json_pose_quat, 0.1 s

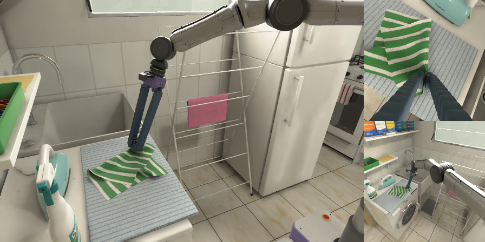R 517 996 900, -1 35 -94, 91 40 14, 2. Camera -333 1159 1448, 81 -36 -46, -41 -91 0
{"arm": {"position": [0.517, 0.996, 0.900], "rotation": [0.099, -0.528, -0.830, -0.149], "gripper": 0.002}}

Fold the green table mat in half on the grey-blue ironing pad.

{"arm": {"position": [0.518, 0.996, 0.900], "rotation": [0.099, -0.529, -0.830, -0.148], "gripper": 0.020}}
